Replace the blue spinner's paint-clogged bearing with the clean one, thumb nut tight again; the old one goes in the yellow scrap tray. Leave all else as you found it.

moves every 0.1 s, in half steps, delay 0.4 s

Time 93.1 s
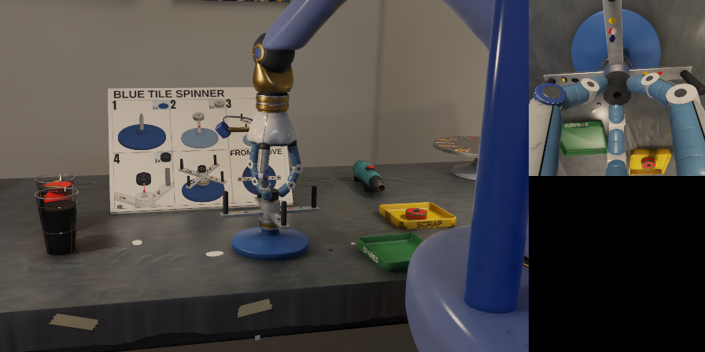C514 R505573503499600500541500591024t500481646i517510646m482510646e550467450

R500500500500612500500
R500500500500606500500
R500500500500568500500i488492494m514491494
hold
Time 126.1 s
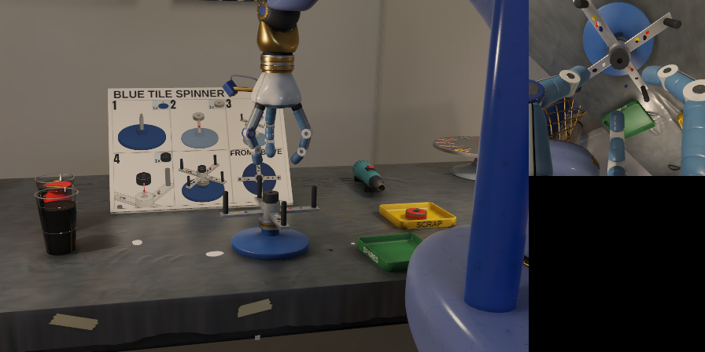C514 R509552499499600500576500565072t500455647i538521647m463522647e559455439

R543496460
R531498470
R516498485
hold
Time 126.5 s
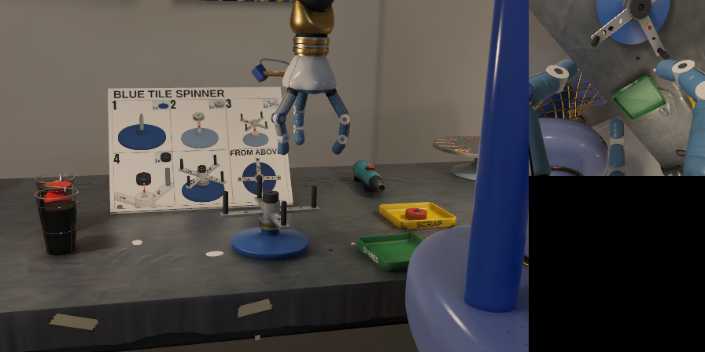C514 R523547486499600501576500565089t500448647i545527647m454526647e572446430

hold
hold
hold
hold
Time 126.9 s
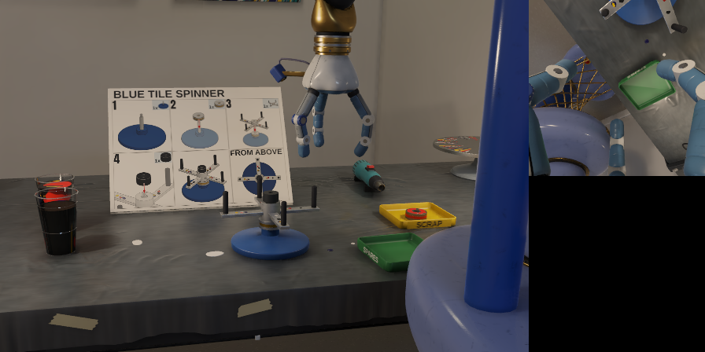C514 R528547481499600501576500565090t500447647i545527647m454527647e576445427

hold
hold
hold
hold
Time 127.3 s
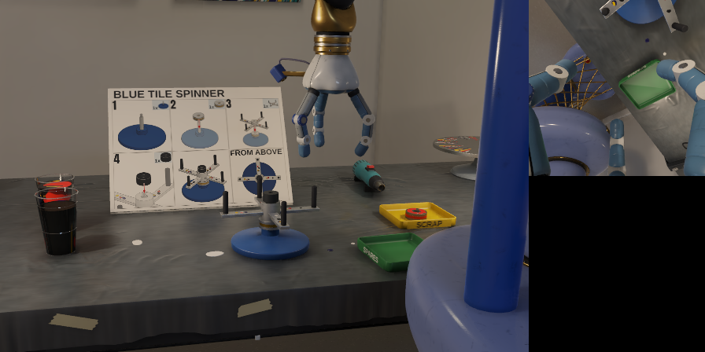C514 R528547481500600500576500565090t500447647i545527647m454527647e576445427

hold
hold
hold
hold
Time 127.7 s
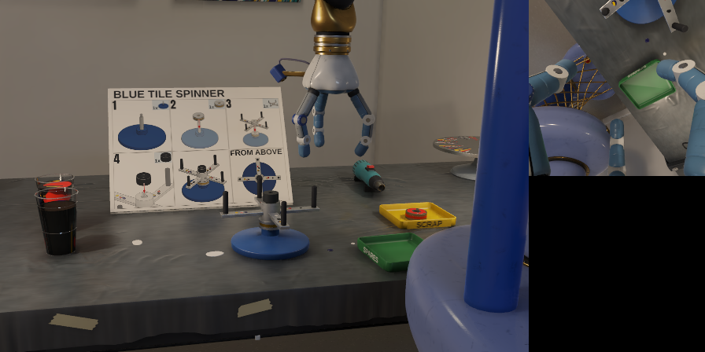C514 R528547481500600500576500565090t500447647i545527647m454527647e576445427

hold
hold
hold
hold
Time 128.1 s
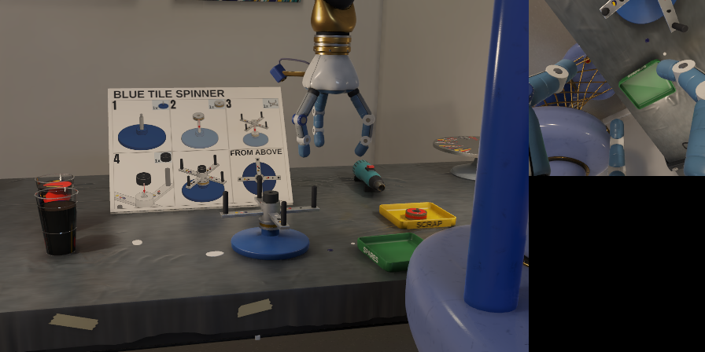C514 R528547481500600500576500565090t500447647i545527647m454527647e576445427

done
